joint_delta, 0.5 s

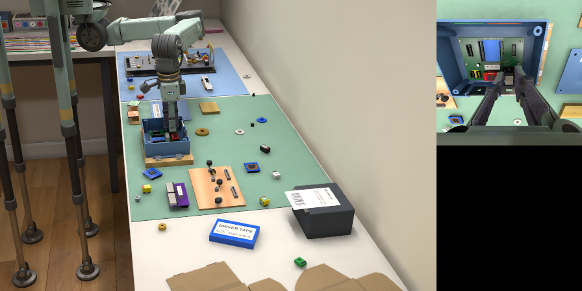R joints 19 99 83 95 83 97 66, 442 -489 844, 4 0 -100, 1 100 0, 20. Torso joints 569. Base. Camera 283 -1962 1578, 18 86 -48, 98 -19 2

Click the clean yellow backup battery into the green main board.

R516558436443447570520500 B500500500
